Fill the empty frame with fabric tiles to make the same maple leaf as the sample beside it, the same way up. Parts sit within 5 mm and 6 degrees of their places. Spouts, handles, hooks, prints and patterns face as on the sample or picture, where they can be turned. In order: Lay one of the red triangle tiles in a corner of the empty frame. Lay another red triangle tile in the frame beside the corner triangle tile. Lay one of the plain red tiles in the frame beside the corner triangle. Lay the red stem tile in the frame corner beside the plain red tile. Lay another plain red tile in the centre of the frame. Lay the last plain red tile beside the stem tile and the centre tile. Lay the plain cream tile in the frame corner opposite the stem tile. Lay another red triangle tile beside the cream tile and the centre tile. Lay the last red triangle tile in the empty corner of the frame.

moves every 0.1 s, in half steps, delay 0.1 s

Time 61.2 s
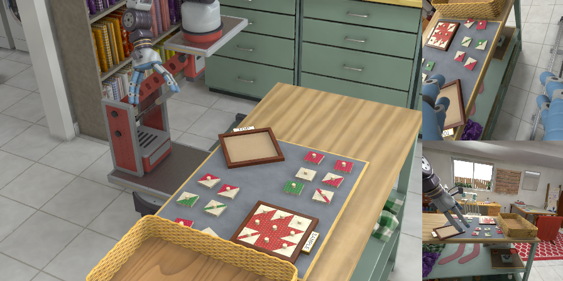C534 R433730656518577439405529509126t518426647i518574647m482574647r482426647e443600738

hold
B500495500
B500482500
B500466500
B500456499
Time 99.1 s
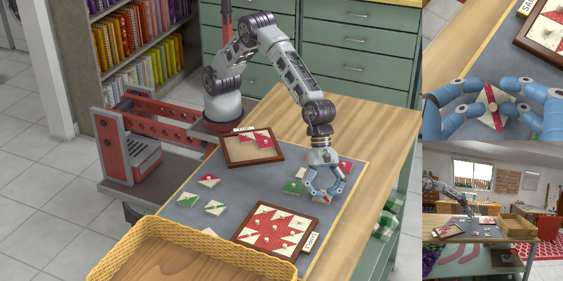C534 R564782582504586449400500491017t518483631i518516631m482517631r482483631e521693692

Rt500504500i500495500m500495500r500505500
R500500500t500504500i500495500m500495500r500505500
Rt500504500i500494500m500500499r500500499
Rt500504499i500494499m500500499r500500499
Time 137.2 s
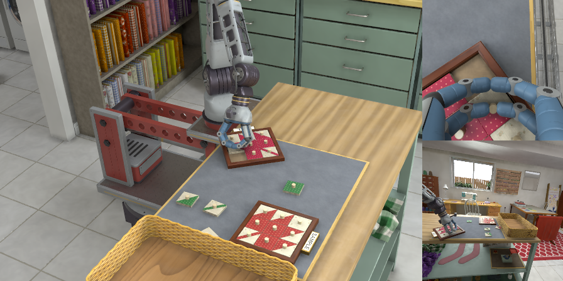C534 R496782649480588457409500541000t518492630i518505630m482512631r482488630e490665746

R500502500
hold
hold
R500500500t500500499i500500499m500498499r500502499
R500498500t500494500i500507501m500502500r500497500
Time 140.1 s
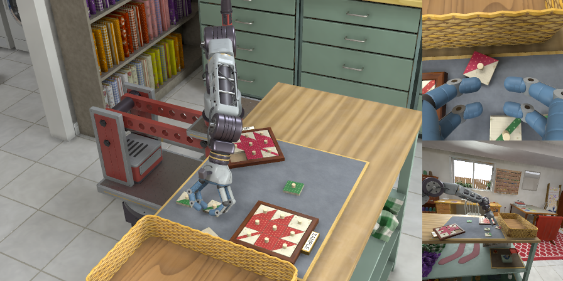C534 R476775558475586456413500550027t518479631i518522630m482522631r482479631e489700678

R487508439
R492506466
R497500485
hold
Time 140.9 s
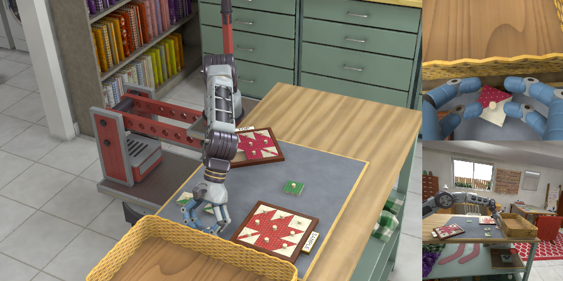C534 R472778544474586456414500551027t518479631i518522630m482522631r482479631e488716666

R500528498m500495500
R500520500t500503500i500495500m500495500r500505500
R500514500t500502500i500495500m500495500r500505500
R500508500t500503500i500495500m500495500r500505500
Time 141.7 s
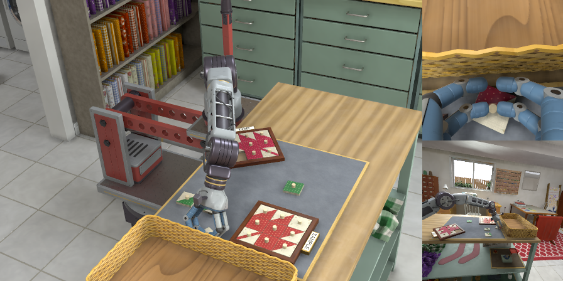C534 R472783543474586456414500551009t518487631i518512631m482512631r482488631e488717665

Rt500504499i500495500
Rt500504500i500495500
Rt500504500
Rt500504500
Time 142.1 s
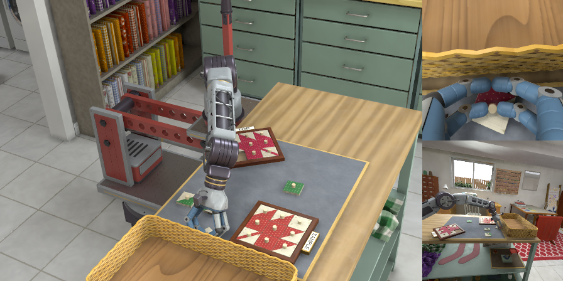C534 R472784543474586456414500551000t518492630i518506631m482513631r482486630e488717665

Rt500500499i500497498m500497499r500502499
R500492500t500500498i500496497r500503498
R500482500t500501498i500495497m500496499r500504499
R500468502r500504499
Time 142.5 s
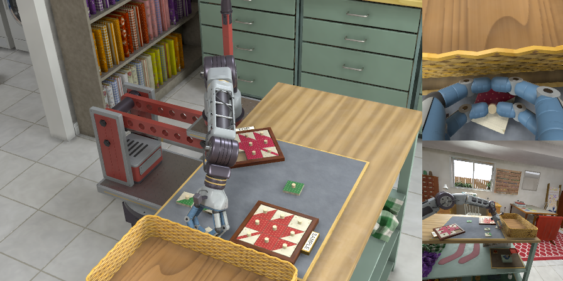C534 R472782543474586456414500551000t518492630i518505631m482512630r482487630e488717665

R501458504500496500500
R505458515498488500500
R509466526500478500500
R514478535500470500500
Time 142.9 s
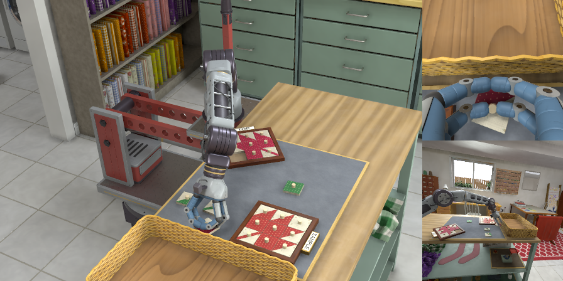C534 R473774546477585453411500545000t518492630i518505630m482512631r482488630e488712668

R517492540500464500500
R518498544500462500500
R518500546500462498500
R518500546500462498500i500497498
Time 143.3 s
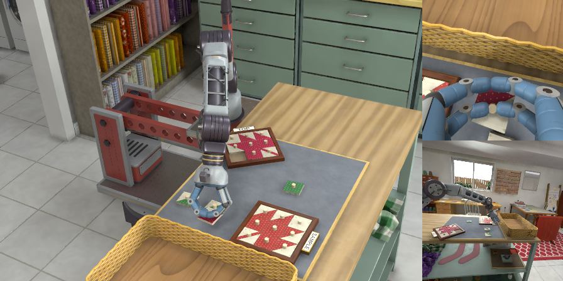C534 R477772554489585449402500521000t518492630i518505630m482512631r482488630e486700678

R518500546500460498500
R518500546502460500500
R518500546502462500500t500501499
R520500547500462498500
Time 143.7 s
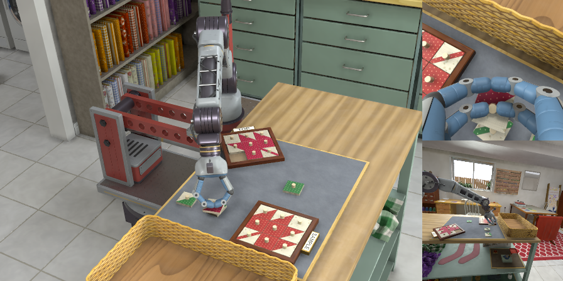C534 R481772564504585448400500492000t518492630i518505630m482512631r482488630e484691686

R518500546500460498500
R517500548500460500500
R517500548500460500500
R517498548500462500500
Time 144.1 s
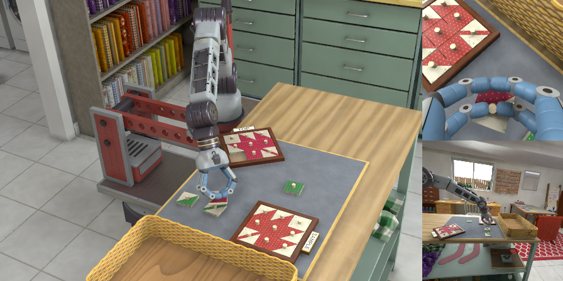C534 R486772574519585451406500465000t518492630i518505630m482512631r482488630e482686693

R517500548502462498500i500498498
R517500548502460498500
R517502548500460500500
R517500548500462500500i500498499
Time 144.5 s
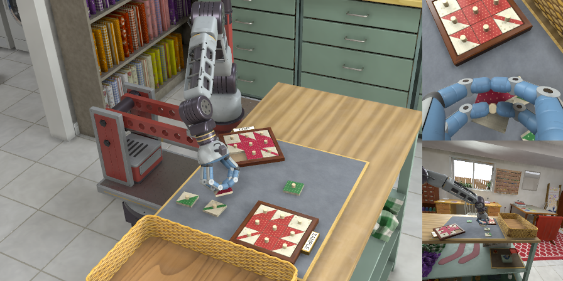C534 R490772585532585459420500440000t518492630i518505630m482512631r482488630e480683697

R515500550500462500500
R515500550500462498500
R515500550502460498500
R515500550502460500500
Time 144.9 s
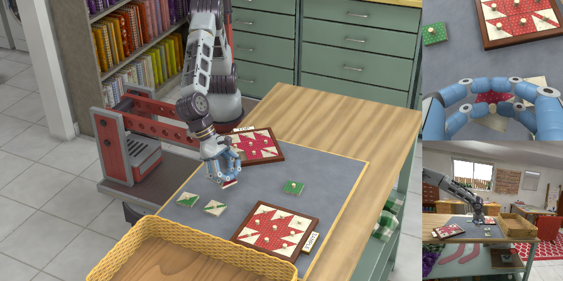C534 R493772596542585468440500420000t518492630i518505630m482512631r482488630e479681701

R515500550500462500500
R515500550500462500500
R515500550500462500500
R514500552502462500500
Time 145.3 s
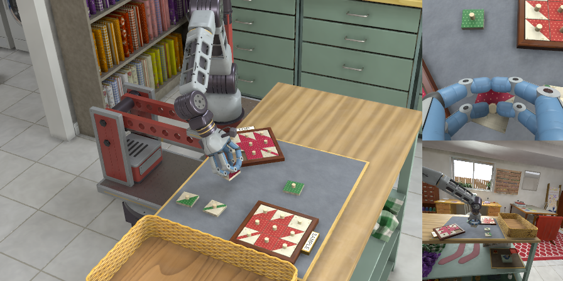C534 R497772607549585482465500406000t518492630i518505630m482512631r482488630e479679703

R512500551502462498500
R513500549502462498500
R513500549500462500500
R512500551500460500500
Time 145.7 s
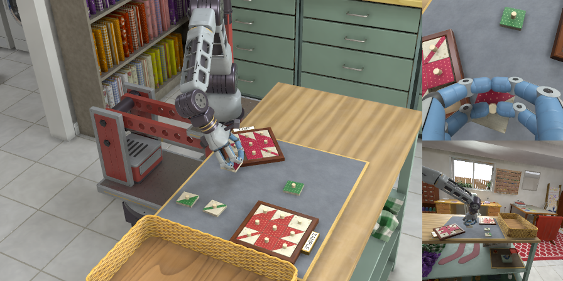C534 R500772618552585496493500400000t518492630i518505630m482512631r482488630e479678705

R512500551500460500500
R512500551502462500500
R512500551502462500500
R511504549500462500500
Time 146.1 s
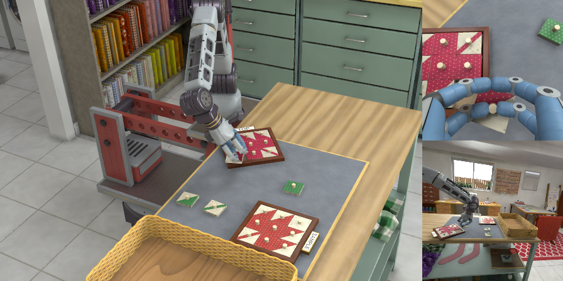C534 R502772629551585511521500402000t518492630i518505630m482512631r482488630e481677707

R511506549500462500500
R509512547502464500500
R508518540502468498500
R505516527500478498500
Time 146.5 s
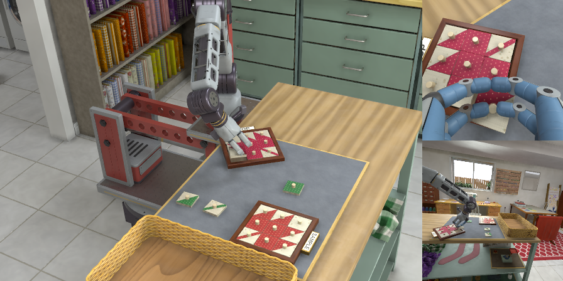C534 R505774640546585525547500412000t518492630i518505630m482512631r482488630e483676708

R503512515500488500500
hold
hold
R500500500
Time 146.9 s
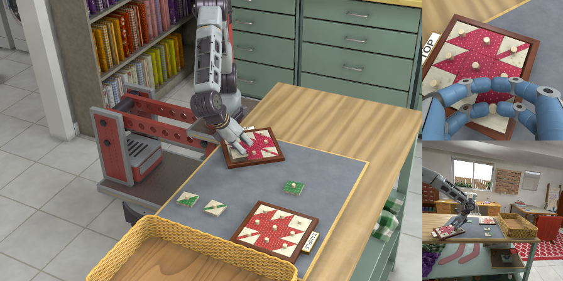C534 R505776643544585528554500416000t518492630i518505630m482512631r482488630e483677708

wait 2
R496508497500506500500
R495514495500512500500i500497498
R495516495
R498514498i500497499
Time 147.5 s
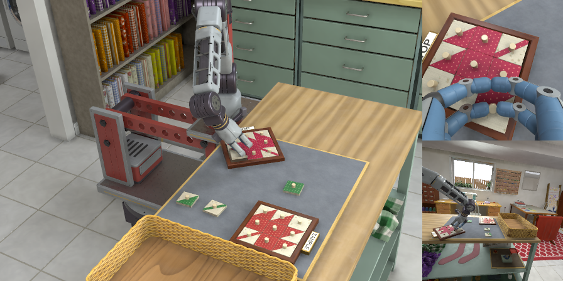C534 R505778642545585526550500413000t518492630i518505630m482512631r482488630e483677708

R500512500
R500512500
R502510502
R504508503
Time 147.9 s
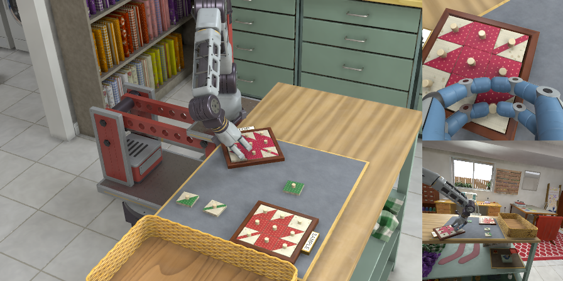C534 R504781642546585526549500413000t518492630i518505630m482512631r482488630e483677706

R502506502
R500506500
R500504500
hold
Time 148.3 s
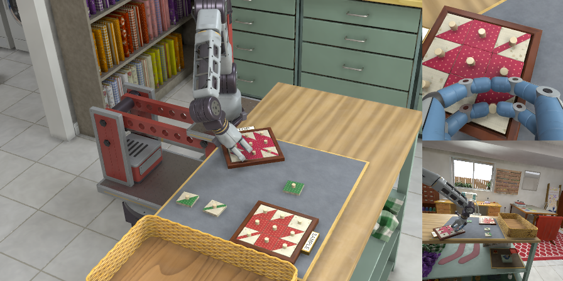C534 R505782643546585526549500413000t518492630i518505630m482512631r482488630e483678706

hold
R500500500t500499500i500500499m500499499r500501499
Rt500491501i500511500m500507500r500494500
R500498500t500480501i500523501m500516501r500485501
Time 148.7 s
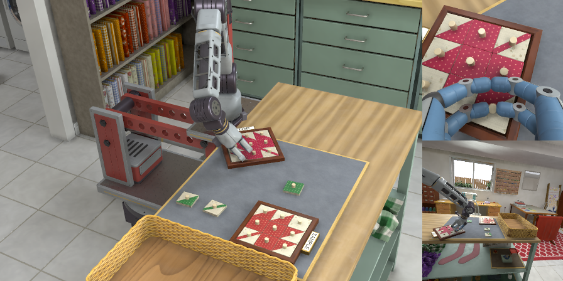C534 R505782643545585526549500413000t518492630i518505630m482512630r482488630e483678706

R500496500t500479502i500525501m500518501r500483501
R500488500t500485501i500518500m500514500r500487500
R500480500
R500464500500502500500
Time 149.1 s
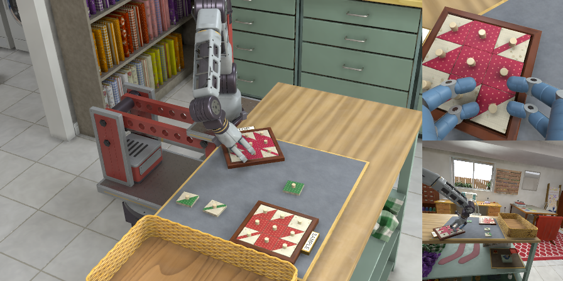C534 R505781643546585526549500413041t518471632i518528631m482528631r482472631e483677707

R500446500500506500500i500501500
R500426502500516500500t500501499
R502414502500524500500
R502408502500528500500t500501499
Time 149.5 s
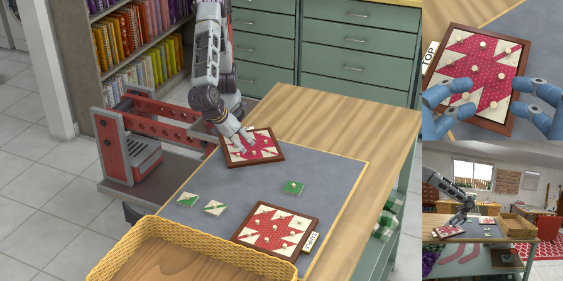C534 R505770643547585523544500410046t518468632i518531631m482531630r482470630e483674713

R502410502500532500500
R499422504500532500500
R500438502500530500500
R500460502500522500500
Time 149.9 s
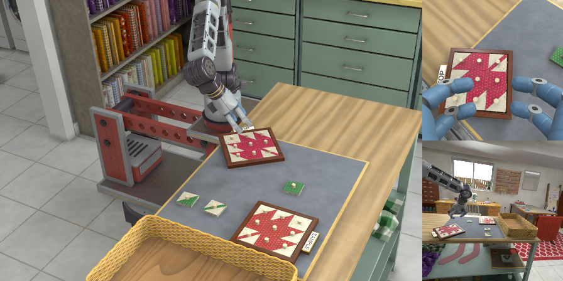C534 R505751643551585512523500403046t518469631i518531631m482531630r482470630e484669726

R500476502500514500500
R500490500
hold
hold
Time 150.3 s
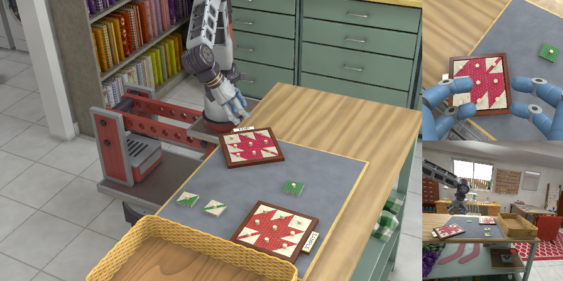C534 R505745643552585506511500401046t518469631i518531631m482531630r482470630e484668731

hold
hold
hold
hold
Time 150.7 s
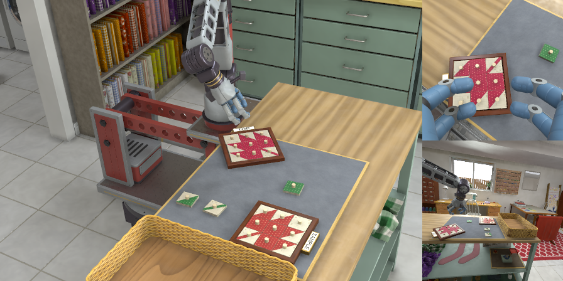C534 R505745643552585506512500401046t518469631i518531631m482531630r482470630e484668731

hold
hold
hold
hold
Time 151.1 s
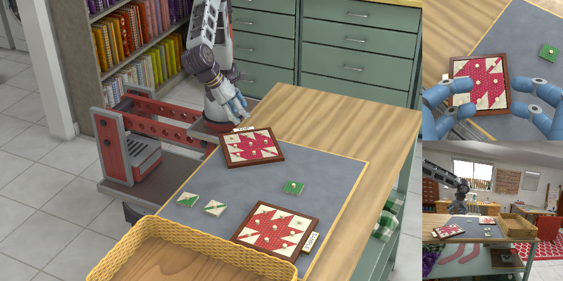C534 R505745643552585506512500401046t518469631i518531631m482531630r482470630e484668731

done
